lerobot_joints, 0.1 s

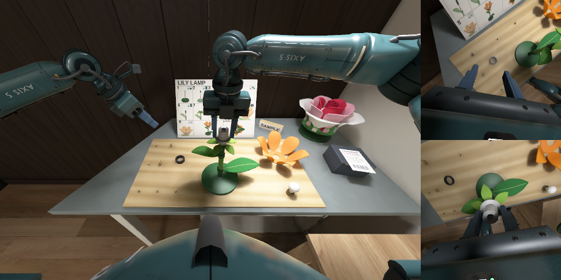R joints 110 21 -96 95 -72 90 76, 436 -38 251, 0 0 -100, -5 -100 0, 40. L joints 95 57 -82 103 -82 73 -5, 513 206 246, 29 -37 -88, -77 -64 1, 55. Torso joints 429. Base. Head 0 42. Camera 113 0 514, 74 0 -67, 0 -100 0
{"right_j1.pos": 109.9, "right_j2.pos": 20.7, "right_j3.pos": -95.7, "right_j4.pos": 94.8, "right_j5.pos": -71.6, "right_j6.pos": 89.8, "right_j7.pos": 75.9, "right_grip.pos": 37, "left_j1.pos": 94.8, "left_j2.pos": 57.4, "left_j3.pos": -82.5, "left_j4.pos": 102.6, "left_j5.pos": -81.9, "left_j6.pos": 72.9, "left_j7.pos": -4.7, "left_grip.pos": 50, "t1.pos": 428.8, "forward.pos": 0.0, "left.pos": 0.0, "turn_left.pos": 0.0, "pan.pos": 0.1, "tilt.pos": 42.0}

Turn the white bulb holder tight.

{"right_j1.pos": 107.2, "right_j2.pos": 21.3, "right_j3.pos": -92.6, "right_j4.pos": 95.0, "right_j5.pos": -73.8, "right_j6.pos": 91.9, "right_j7.pos": 45.9, "right_grip.pos": 37, "left_j1.pos": 94.8, "left_j2.pos": 57.4, "left_j3.pos": -82.5, "left_j4.pos": 102.6, "left_j5.pos": -81.9, "left_j6.pos": 72.9, "left_j7.pos": -4.8, "left_grip.pos": 50, "t1.pos": 428.8, "forward.pos": -0.1, "left.pos": 0.1, "turn_left.pos": 0.0, "pan.pos": 0.1, "tilt.pos": 41.9}
